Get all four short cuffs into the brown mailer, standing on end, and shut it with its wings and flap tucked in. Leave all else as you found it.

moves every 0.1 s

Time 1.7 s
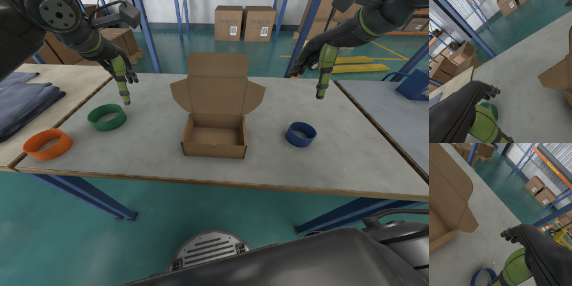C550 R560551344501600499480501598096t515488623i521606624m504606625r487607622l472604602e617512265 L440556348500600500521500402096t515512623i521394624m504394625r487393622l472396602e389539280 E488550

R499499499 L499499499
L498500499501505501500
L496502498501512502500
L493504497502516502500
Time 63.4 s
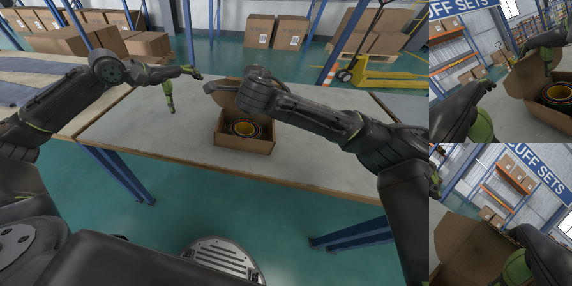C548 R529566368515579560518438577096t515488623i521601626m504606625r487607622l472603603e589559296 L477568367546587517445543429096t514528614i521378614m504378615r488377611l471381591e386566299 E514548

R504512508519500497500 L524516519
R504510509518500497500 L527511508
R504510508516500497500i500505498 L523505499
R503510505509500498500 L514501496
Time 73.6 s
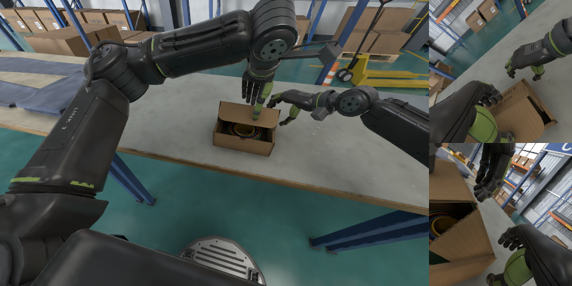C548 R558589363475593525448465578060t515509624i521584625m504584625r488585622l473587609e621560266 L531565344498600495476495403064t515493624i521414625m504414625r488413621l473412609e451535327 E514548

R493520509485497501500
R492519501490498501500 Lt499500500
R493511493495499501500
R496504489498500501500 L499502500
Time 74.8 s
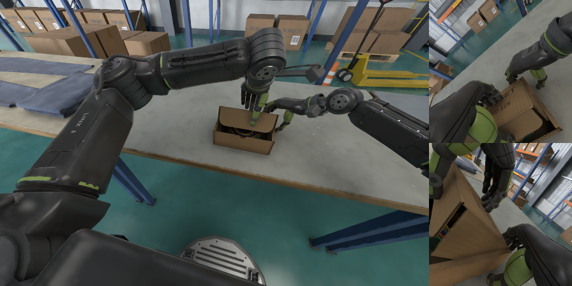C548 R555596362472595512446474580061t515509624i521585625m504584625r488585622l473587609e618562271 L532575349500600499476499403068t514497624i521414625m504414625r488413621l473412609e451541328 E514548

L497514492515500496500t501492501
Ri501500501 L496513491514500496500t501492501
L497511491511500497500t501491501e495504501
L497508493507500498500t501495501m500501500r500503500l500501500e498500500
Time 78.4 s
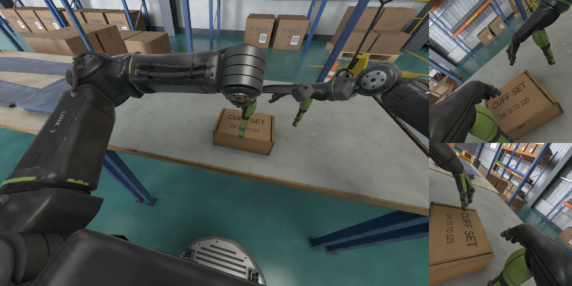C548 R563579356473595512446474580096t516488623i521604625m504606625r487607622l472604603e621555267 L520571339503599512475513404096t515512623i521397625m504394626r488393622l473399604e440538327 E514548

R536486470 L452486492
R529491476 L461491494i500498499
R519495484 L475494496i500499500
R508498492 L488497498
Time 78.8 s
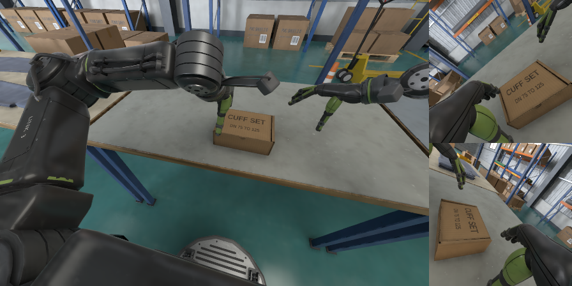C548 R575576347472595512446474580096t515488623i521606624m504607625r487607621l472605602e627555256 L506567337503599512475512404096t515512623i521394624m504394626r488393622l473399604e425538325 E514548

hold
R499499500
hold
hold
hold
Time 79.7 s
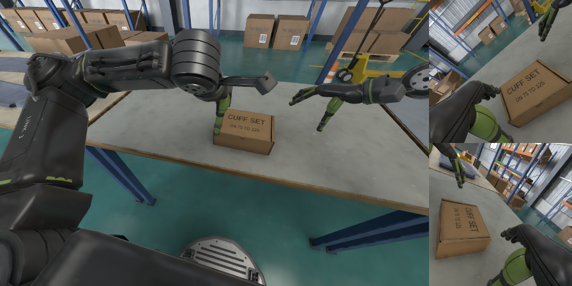C548 R574576347472595512446475580096t515488623i521606624m504607625r487607621l472605602e627555255 L505567337503599512475512404096t515512623i521394624m504394626r488393622l473399604e424538324 E514548

hold
hold
hold
hold
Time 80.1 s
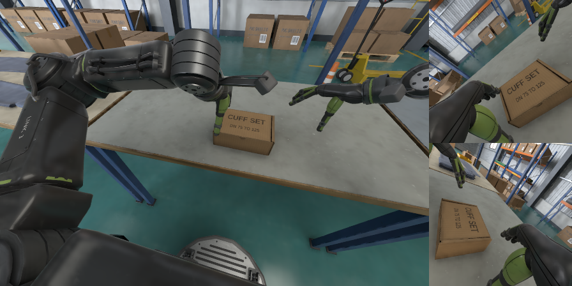C548 R574576347472595512446475580096t515488623i521606624m504607625r487607621l472605602e627555255 L505567337503599512475512404096t515512623i521394624m504394626r488393622l473398604e424538324 E514548

hold
hold
hold
hold
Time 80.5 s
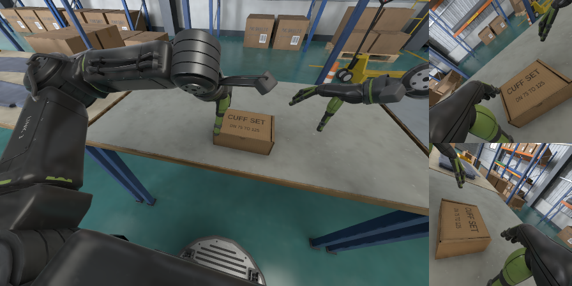C548 R574576347472595512446475580096t515488623i521606624m504607625r487607621l472605602e627555255 L505567337503599512475512404096t515512623i521394624m504394626r488393622l473398604e424538324 E514548

done
